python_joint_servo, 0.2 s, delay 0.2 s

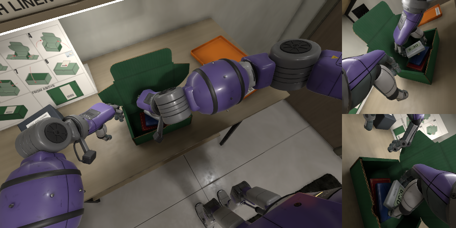R joints 80 -11 -93 74 31 -79 55, 452 195 976, 15 -27 -95, 86 52 -1, 70, tips 15 5 125, 21 90 126, 4 90 125, -13 85 121. L joints 28 64 -15 95 93 -64 -44, 440 339 1006, 6 -6 -100, -65 76 -9, 50, tips 15 -14 124, 21 -80 125, 4 -79 125, -12 -80 121. Torso joints 529. Base. Camera 160 271 1500, 43 -20 -88, -45 -89 -1
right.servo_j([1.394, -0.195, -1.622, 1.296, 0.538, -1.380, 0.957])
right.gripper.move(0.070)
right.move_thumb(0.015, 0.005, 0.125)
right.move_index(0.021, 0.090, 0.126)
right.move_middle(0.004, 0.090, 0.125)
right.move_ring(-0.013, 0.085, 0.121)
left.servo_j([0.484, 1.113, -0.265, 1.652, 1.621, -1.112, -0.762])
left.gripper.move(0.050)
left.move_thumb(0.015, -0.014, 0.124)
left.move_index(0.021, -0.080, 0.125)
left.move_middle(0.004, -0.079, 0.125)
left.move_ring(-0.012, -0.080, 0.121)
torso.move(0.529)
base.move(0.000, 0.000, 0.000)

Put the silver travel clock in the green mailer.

right.servo_j([1.316, -0.206, -1.610, 1.245, 0.452, -1.347, 0.939])
right.gripper.move(0.055)
right.move_thumb(0.016, 0.024, 0.124)
right.move_index(0.021, 0.076, 0.125)
right.move_middle(0.004, 0.083, 0.124)
left.servo_j([0.484, 1.115, -0.262, 1.656, 1.623, -1.111, -0.761])
left.gripper.move(0.051)
left.move_thumb(0.015, -0.014, 0.125)
